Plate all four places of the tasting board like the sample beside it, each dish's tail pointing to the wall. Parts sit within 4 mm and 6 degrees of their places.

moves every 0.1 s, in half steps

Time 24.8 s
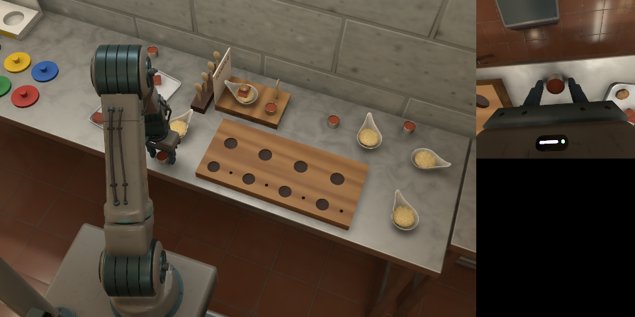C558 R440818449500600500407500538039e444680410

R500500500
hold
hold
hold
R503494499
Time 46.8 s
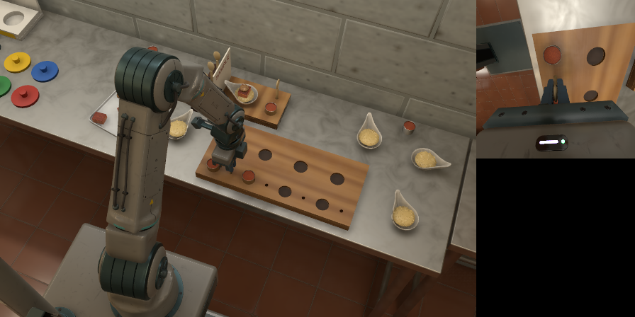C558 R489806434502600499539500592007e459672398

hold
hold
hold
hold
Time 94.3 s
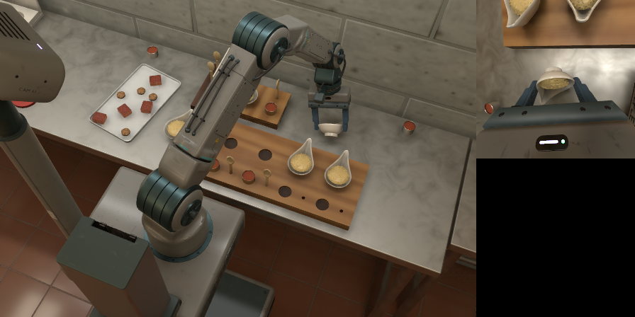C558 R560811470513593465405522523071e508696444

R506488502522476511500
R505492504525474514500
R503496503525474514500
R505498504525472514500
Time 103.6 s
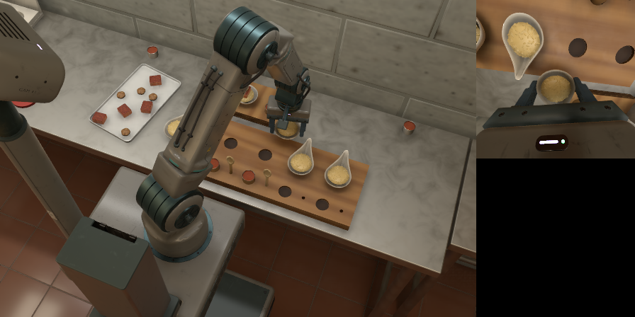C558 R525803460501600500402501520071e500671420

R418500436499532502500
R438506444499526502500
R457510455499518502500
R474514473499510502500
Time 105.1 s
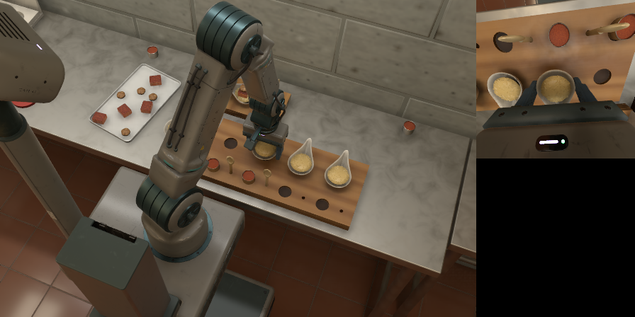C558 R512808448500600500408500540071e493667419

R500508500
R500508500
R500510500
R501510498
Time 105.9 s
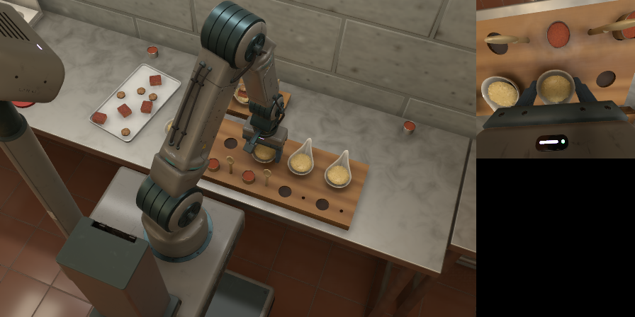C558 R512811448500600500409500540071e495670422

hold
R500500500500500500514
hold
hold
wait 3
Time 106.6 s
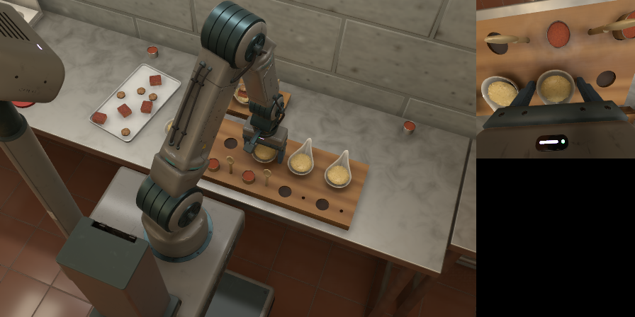C558 R512811448500600500409500540085e495670422

R500492500
R500480500
R500458500
R496442500
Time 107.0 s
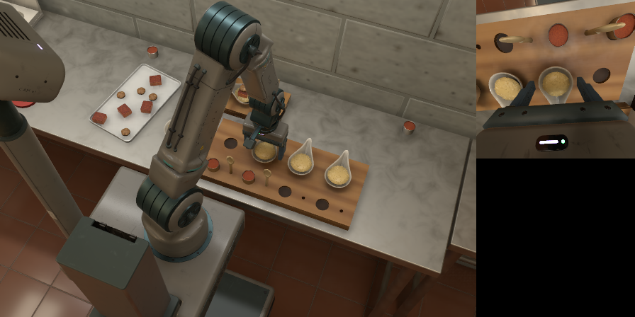C558 R512805448500600500409500541085e492667419

R478444506500504500500
R457456516500508500500
R428476530500512500500
R404490537500516500503
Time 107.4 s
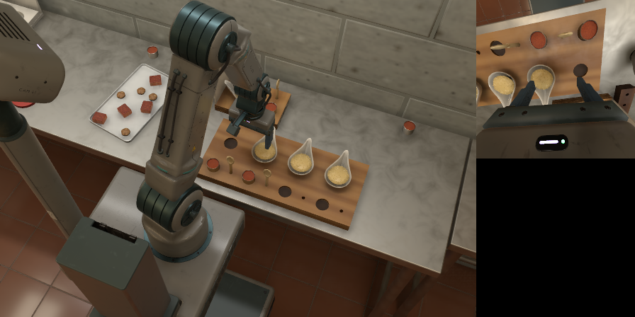C558 R500797452501600500412501547087e482661413

R391498543499518502500
R386500544501518503500
R386502544502518501500
R386504544502520501500
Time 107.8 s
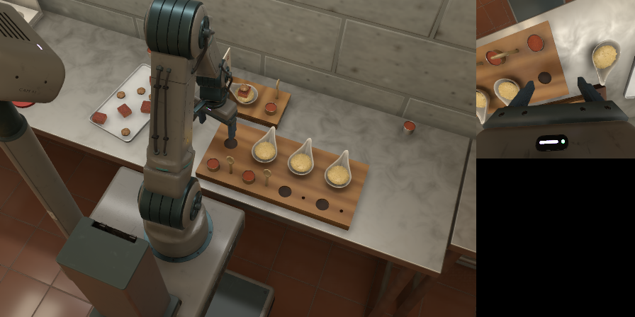C558 R476797461501600500419501558088e470661418

R386508544499520502500
R391512543499518502500
R404514537502516501500
R419514531502514501500
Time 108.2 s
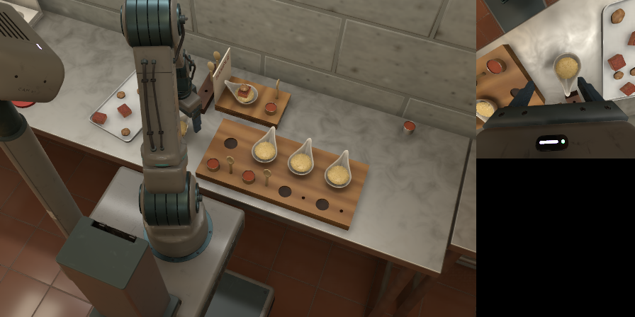C558 R455800470501600500427501569088e459664426

R444512521501510503500
R467508513499506502500
R484504507
hold
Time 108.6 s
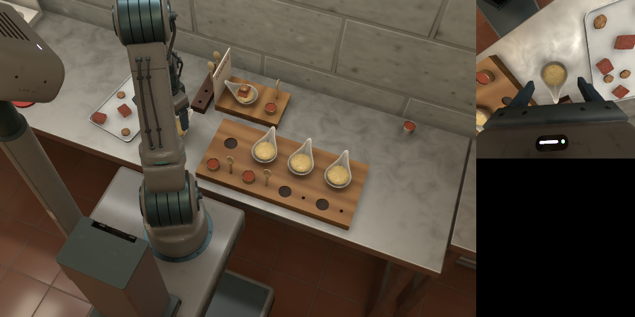C558 R448801472500600499430501571088e454666429

hold
hold
R500500500
R500502500
R501508498
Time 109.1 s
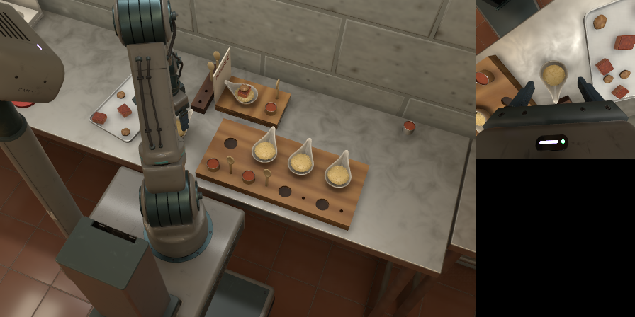C558 R448801472500600499430500571088e454666429

R504516495
R504532495
R504546495502500501500
R501550496
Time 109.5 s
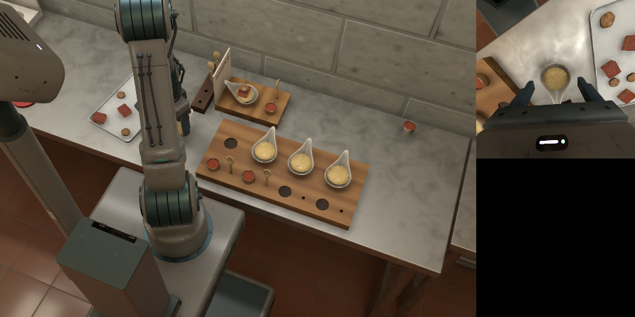C558 R449808471500600500430500571088e454669434

R500546500
R500536500
R500526500
R500514500
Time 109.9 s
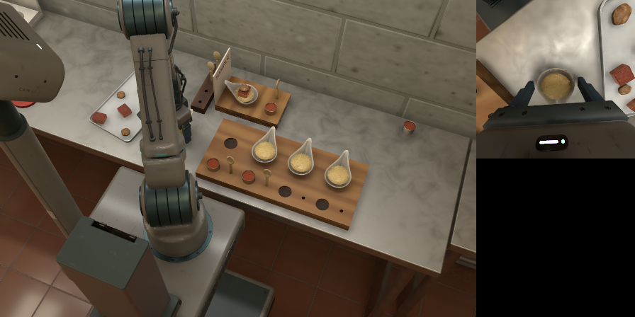C558 R449816471500600500430500571088e453674441

R500506500
R500502500
hold
hold
R500500500500500500479
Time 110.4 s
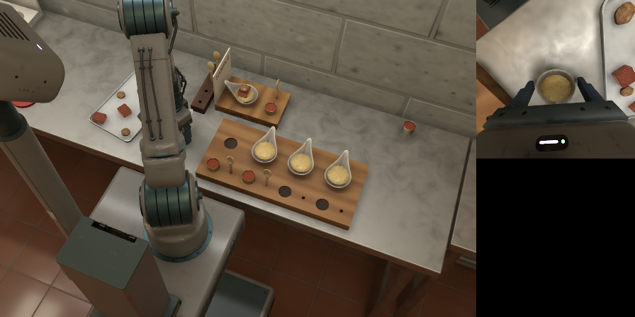C558 R449817471500600500430500571088e453675442

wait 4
R500498500500500500495
hold
hold
R500500500
R500498500500500500506
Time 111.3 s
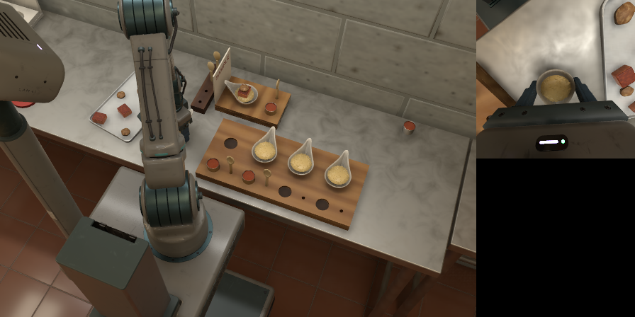C558 R449817471500600500430500571071e453675442

R502492501
R505480498
R521458491500494500500
R543442484500486500500e543460446
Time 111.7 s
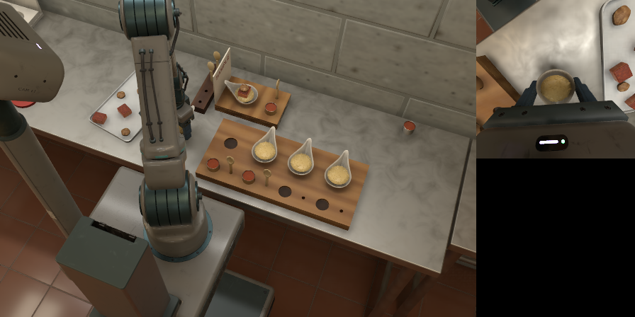C558 R452811470500600500428500569071e455671438

R572444475500480500500e561460442
R597458467498474499500e569468445
R607476462498468499500e571480457
R607490462501468498500e567490466
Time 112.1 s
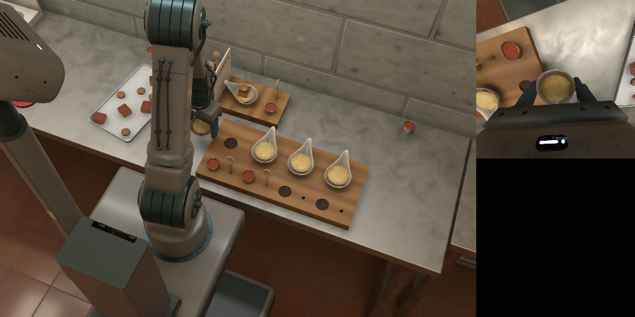C558 R472803463499600500415500553071e469665426

R595498466501472498500
R579504473498476499500
R555510481498484499500
R535514488501490498500
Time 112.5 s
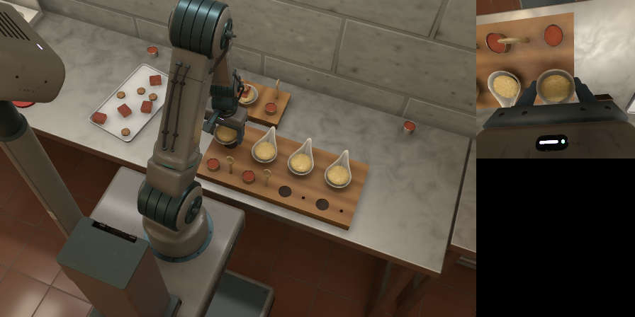C558 R487805458500600500408500539071e480665423

R516512493
R505510498
R502506501
hold
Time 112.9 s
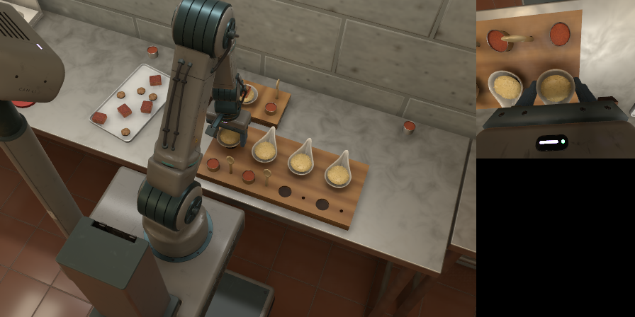C558 R488806458500600500408500538071e481666424

R500500500
hold
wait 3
R498506499
R499512497500498500500
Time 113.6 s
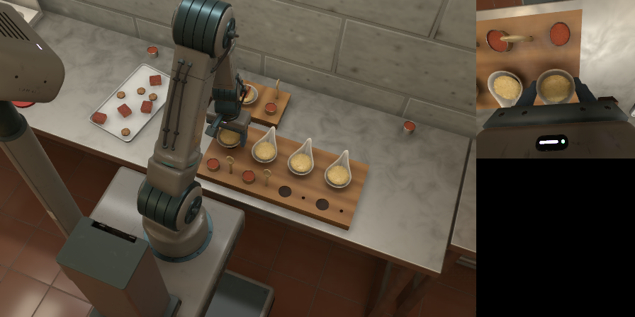C558 R488807458500600500408500538071e481666425

R498512499
R500508500
R500508500
R500510500
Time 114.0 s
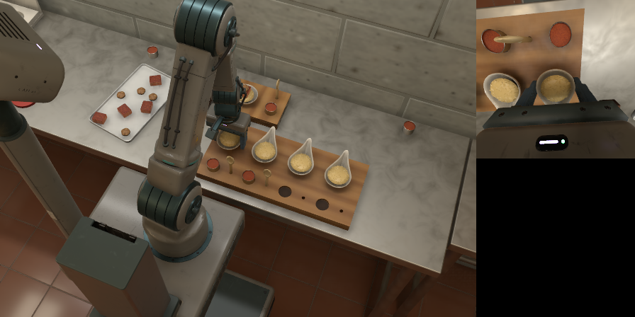C558 R488809457500600500407500537071e482668427

R500510500
R500508500
hold
R500502500
hold
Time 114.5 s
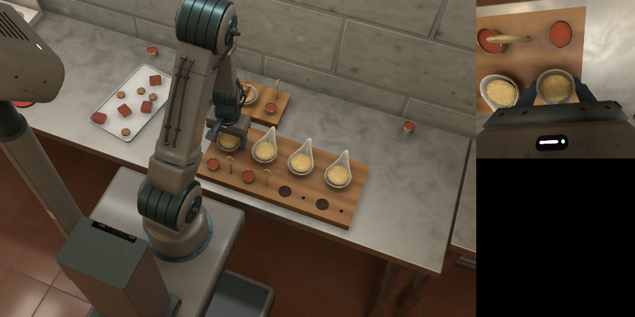C558 R488811457500600500407500537071e482669429

hold
R500502500500500500514
hold
hold
hold
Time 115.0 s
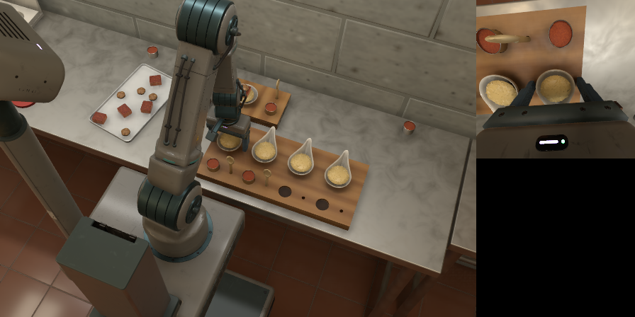C558 R488811457500600500407500537085e482669429

hold
hold
R500492500
R500480500
R500458500
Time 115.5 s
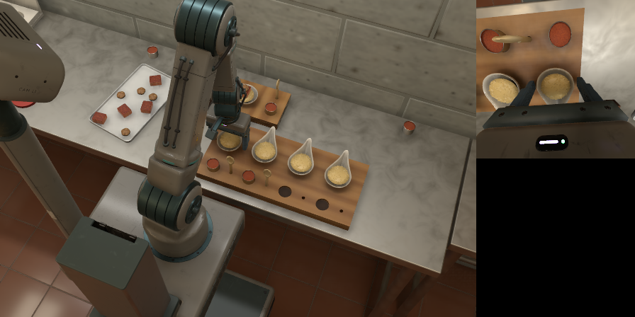C558 R488809457500600500407500537085e482668427

R497438503
R482438514500498500500
R464450531498496499500
R439470558497492501500
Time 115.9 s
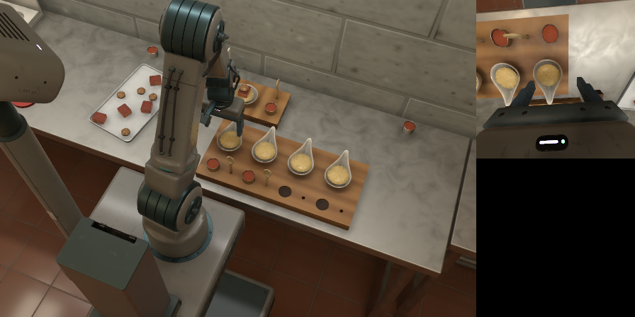C558 R482797462501600500407501536085e477662418

R422488579499490502500
R414498589502490501500
R412500592503490499466
R415500598505488498500
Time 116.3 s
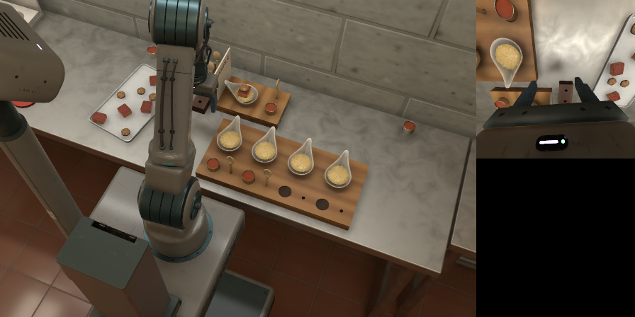C558 R464796481501600501404501528061e470665427

R418500601509488499500
R422500605513488499500
R426500606514488497500
R429506610514488497500
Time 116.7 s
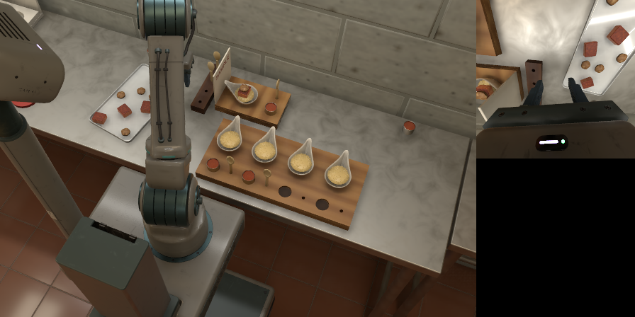C558 R447796504502600509402501519051e462672439

R433512611513490499500
R438522613511490500500
R440528614509488499500
R444534616506488500500
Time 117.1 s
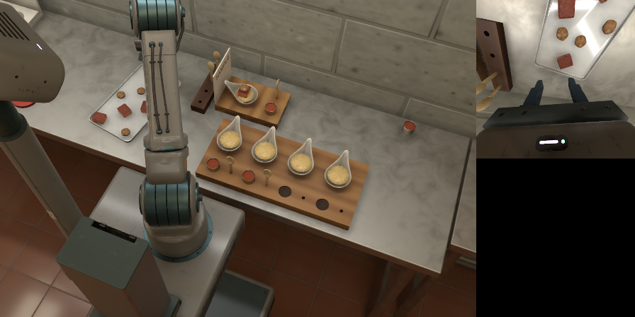C558 R434801528502599515401500511051e455684452

R449534613504490500500
R458532602503490499500
R467528584502492501500
R479520560502494501500
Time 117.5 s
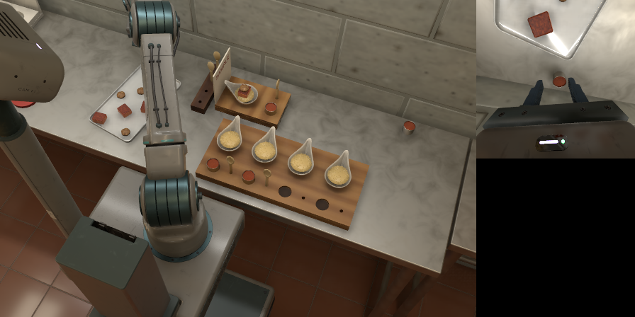C558 R425808548501599516400500505051e450703465

R492514538
R497506518
R500502506
hold
hold
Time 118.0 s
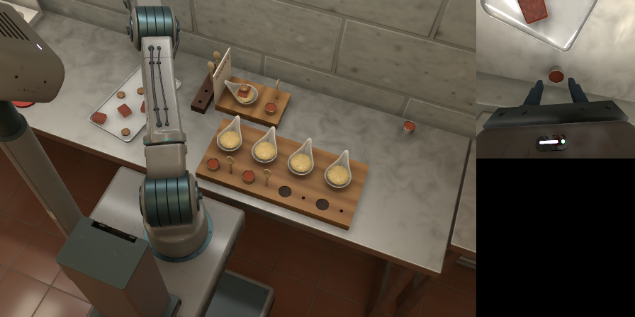C558 R424809551501599517400500504051e449709468

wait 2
R500500500
R500504500
R498510499
R498520499
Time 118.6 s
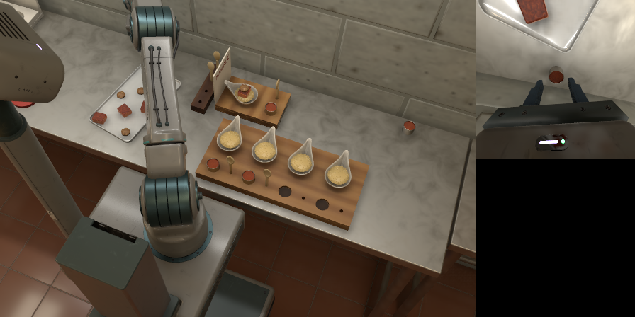C558 R424810551501599517400500504051e448710468

R497528501
R497530501
R500528500
R501518498
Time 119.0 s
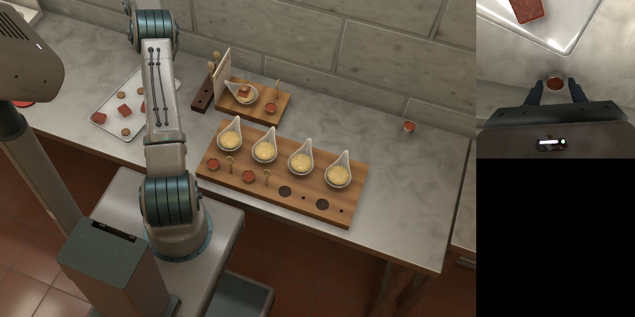C558 R423816551501599517400500504051e448713469

R500510500
hold
hold
R500500500500500500480
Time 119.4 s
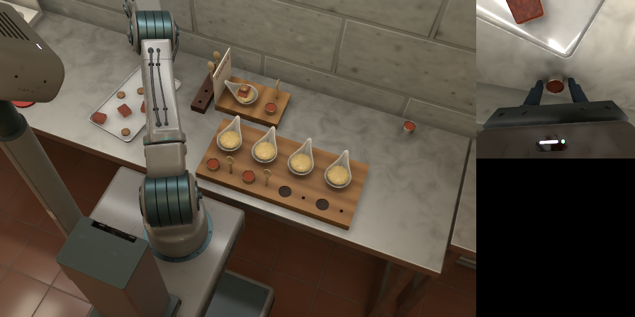C558 R423818551501599517400500504051e447714470

hold
hold
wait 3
R503492499
R504480495
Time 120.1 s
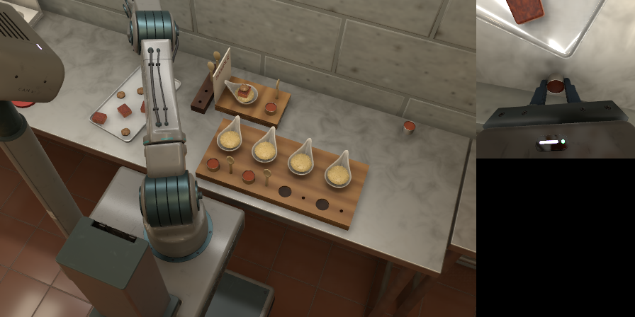C558 R424817551501599517400500504034e448714470

R516452481500498500500e524454483
R531426460500496500500
R553406435500494500500
R567400412500492500500
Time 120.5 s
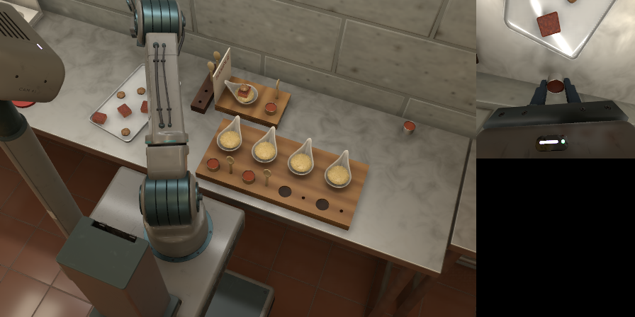C558 R430803544500598517400500501034e454698463

R576396399498490499500
R582396395497488501500
R583402393497490501500
R583410393498490499500
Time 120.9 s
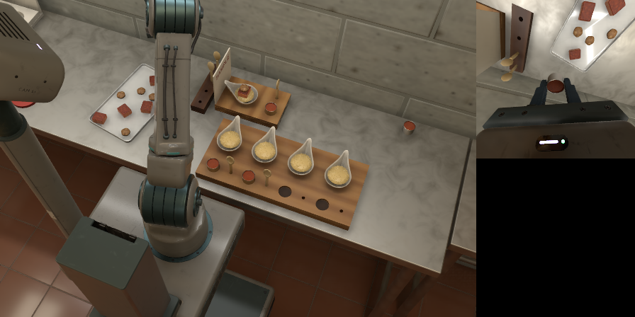C558 R447782522499598517400500494034e466674441

R583430393498490499500
R582454395498490499500
R582478395498490499500
R582492395498490499500
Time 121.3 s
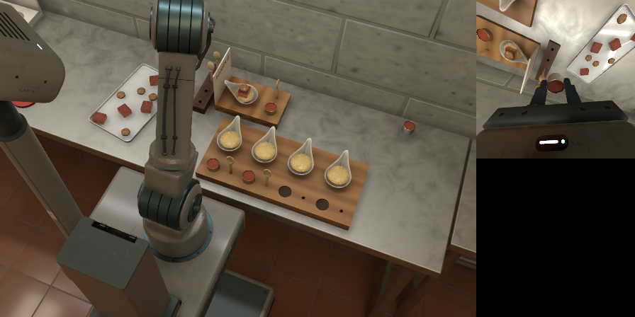C558 R464771500498598518401500487034e472661418

R582498395497490501500
R582500395497490501500
R582500395498490499500
R580500394498490499500
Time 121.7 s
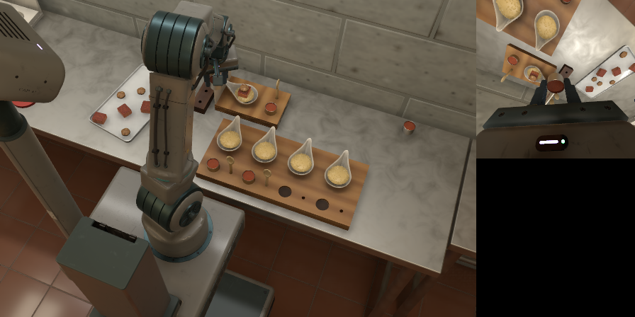C558 R481771477496598517402500479034e471655401

R580500394498490499500
R582500395498490499500
R581498397498488499500
R581498397498488499500
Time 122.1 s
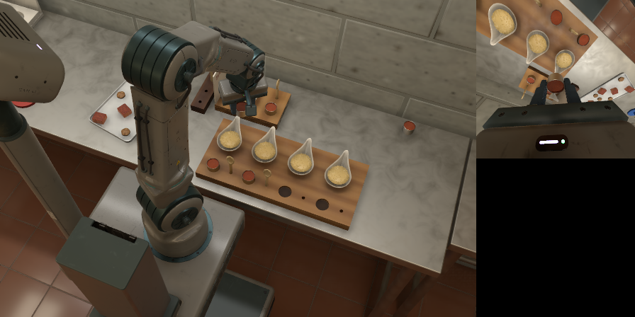C558 R498770455495598517404500472034e466653390

R582500395498490499500
R582504395498490499500
R576516399498490499500
R570532409498492499500
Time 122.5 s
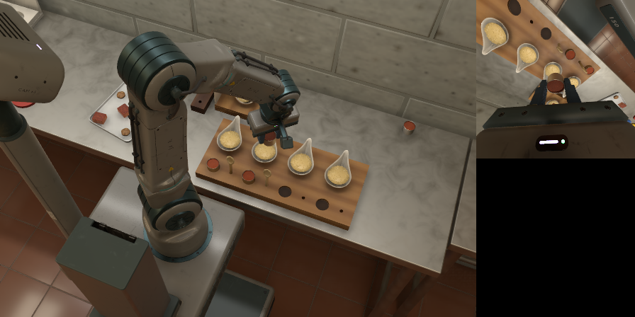C558 R515772433494598517406500465034e466653386

R558560428498494499500
R544582448498494499500
R527596470
R513598484
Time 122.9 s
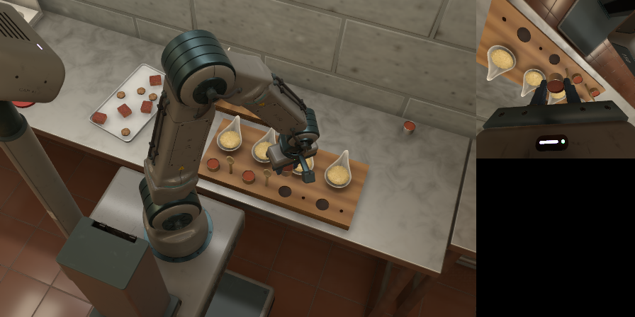C558 R524787421493598516408499461034e484656390

R505592493e599536517
R503578499
R500560500
R499542502
